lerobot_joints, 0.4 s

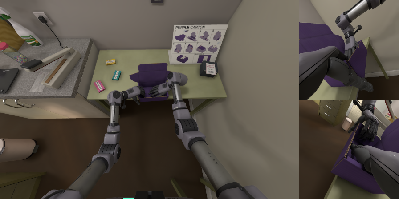R joints 42 -8 53 29 -93 -83, 587 -105 772, -2 -4 -100, 0 100 -4, 30, tips 54 104 74, 30 143 97, 5 155 100, -20 145 97, -44 123 85. L joints 18 -3 87 58 -74 -59, 562 54 812, 15 -49 -86, -44 75 -50, 52, tips 45 10 121, 21 -55 125, 5 -57 125, -12 -66 122, -37 -88 109. Torso joints 421. Base. Head 0 66. Camera 221 0 1512, 41 0 -91, 0 -100 0
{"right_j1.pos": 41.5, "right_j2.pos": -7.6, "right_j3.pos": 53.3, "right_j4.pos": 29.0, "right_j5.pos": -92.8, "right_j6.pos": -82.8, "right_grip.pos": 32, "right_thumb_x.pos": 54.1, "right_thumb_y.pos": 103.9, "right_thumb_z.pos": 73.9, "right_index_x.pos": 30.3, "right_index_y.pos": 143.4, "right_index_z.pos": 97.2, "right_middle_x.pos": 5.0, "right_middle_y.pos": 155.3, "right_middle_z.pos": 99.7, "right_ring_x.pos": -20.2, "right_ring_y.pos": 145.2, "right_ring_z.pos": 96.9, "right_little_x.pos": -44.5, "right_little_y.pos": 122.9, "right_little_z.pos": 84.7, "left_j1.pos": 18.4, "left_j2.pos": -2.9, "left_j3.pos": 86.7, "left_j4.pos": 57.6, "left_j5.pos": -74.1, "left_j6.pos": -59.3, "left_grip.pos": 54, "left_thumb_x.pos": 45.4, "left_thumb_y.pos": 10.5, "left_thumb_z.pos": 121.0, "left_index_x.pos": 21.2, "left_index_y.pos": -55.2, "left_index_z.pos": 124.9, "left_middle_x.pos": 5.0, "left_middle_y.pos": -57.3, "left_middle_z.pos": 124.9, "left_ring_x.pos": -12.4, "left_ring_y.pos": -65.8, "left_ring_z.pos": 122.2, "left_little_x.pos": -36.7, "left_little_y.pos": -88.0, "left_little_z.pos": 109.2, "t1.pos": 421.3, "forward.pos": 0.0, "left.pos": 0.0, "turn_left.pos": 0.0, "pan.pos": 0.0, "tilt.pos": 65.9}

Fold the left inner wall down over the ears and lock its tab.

{"right_j1.pos": 40.9, "right_j2.pos": -8.7, "right_j3.pos": 52.2, "right_j4.pos": 23.9, "right_j5.pos": -92.1, "right_j6.pos": -81.7, "right_grip.pos": 16, "right_thumb_x.pos": 54.1, "right_thumb_y.pos": 104.0, "right_thumb_z.pos": 74.9, "right_index_x.pos": 30.2, "right_index_y.pos": 142.6, "right_index_z.pos": 97.1, "right_middle_x.pos": 5.0, "right_middle_y.pos": 124.4, "right_middle_z.pos": 123.5, "right_ring_x.pos": -20.0, "right_ring_y.pos": 145.0, "right_ring_z.pos": 97.2, "right_little_x.pos": -44.2, "right_little_y.pos": 123.6, "right_little_z.pos": 84.3, "left_j1.pos": 17.7, "left_j2.pos": -2.8, "left_j3.pos": 87.4, "left_j4.pos": 57.6, "left_j5.pos": -74.2, "left_j6.pos": -58.9, "left_grip.pos": 50, "left_thumb_x.pos": 42.2, "left_thumb_y.pos": 10.5, "left_thumb_z.pos": 122.2, "left_index_x.pos": 21.2, "left_index_y.pos": -51.9, "left_index_z.pos": 123.8, "left_middle_x.pos": 5.0, "left_middle_y.pos": -52.6, "left_middle_z.pos": 123.0, "left_ring_x.pos": -11.1, "left_ring_y.pos": -51.1, "left_ring_z.pos": 118.8, "left_little_x.pos": -32.6, "left_little_y.pos": -69.6, "left_little_z.pos": 111.1, "t1.pos": 420.3, "forward.pos": 0.0, "left.pos": 0.1, "turn_left.pos": 0.0, "pan.pos": -0.1, "tilt.pos": 66.0}
